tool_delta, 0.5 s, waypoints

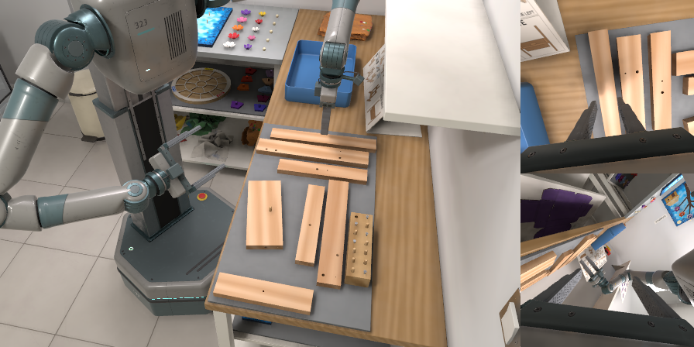R -160 868 972, 69 0 73, -51 -71 49, 120. L 207 937 1160, 0 100 0, -19 0 -98, 48. Base. Camera 1818, -1 71 71, 100 1 0

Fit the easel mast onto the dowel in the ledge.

R500500500 L497499558500500500513 B500500500
